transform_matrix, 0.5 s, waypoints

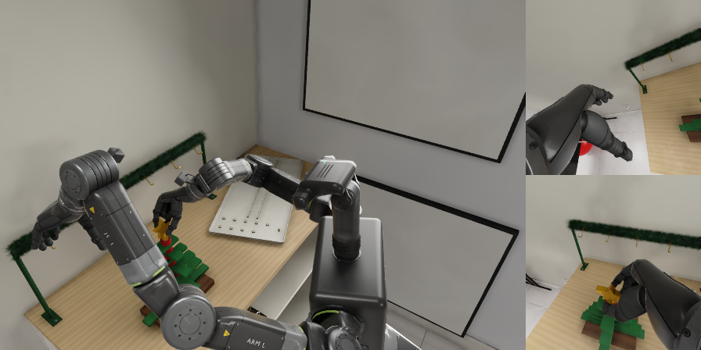R 535 -24 318, 23 52 -82, 91 -41 0, 18, tips 15 24 125, 15 71 125, 7 43 74, -10 40 66, -22 39 60. L 594 203 479, 0 0 -100, -100 0 0, 96, tips 15 12 123, 21 -106 124, 4 -106 125, -13 -107 122, -28 -104 102. Base. Camera 90 654 1031, 18 -79 -58, -98 -21 -2
right matrix: 0.340 0.911 0.233 0.535 0.749 -0.412 0.519 -0.024 0.569 -0.002 -0.822 0.318; gripper: 0.018; thumb: 0.015 0.024 0.125; index: 0.015 0.071 0.125; middle: 0.007 0.043 0.074; ring: -0.010 0.040 0.066; little: -0.022 0.039 0.060
left matrix: 0.001 -1.000 -0.004 0.594 -1.000 -0.001 0.002 0.203 -0.002 0.004 -1.000 0.479; gripper: 0.096; thumb: 0.015 0.012 0.123; index: 0.021 -0.106 0.124; middle: 0.004 -0.106 0.125; ring: -0.013 -0.107 0.122; little: -0.028 -0.104 0.102
base: 0.000 0.000 0.000

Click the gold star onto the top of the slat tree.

right matrix: 0.411 0.874 0.259 0.534 0.740 -0.486 0.465 -0.065 0.532 0.001 -0.846 0.388; gripper: 0.027; thumb: 0.015 0.016 0.125; index: 0.015 0.079 0.125; middle: 0.006 0.043 0.075; little: -0.021 0.038 0.059
left matrix: 0.001 -1.000 -0.002 0.594 -1.000 -0.001 0.000 0.203 0.000 0.002 -1.000 0.478
